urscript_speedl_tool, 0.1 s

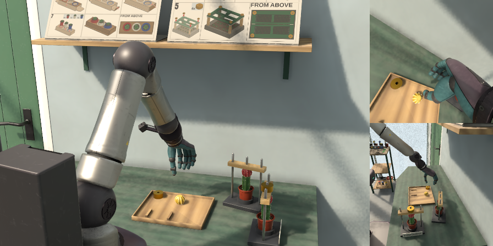R -32 616 1394, 0 100 -1, 41 1 91, 43, tips 15 18 124, 21 75 126, 4 76 126, -13 76 122, -28 78 109. Camera 739, 0 31 95, 100 1 0

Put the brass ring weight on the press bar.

speedl(in_tool([0.158, -0.040, 0.110, 0.00, 0.00, 0.00]), a=5)
rq_move(141)
set_thumb([0.000, 0.000, 0.000])
set_index([0.000, 0.000, 0.000])
set_middle([0.000, 0.000, 0.000])
set_ring([0.000, 0.000, 0.000])
set_little([0.000, 0.000, 0.000])
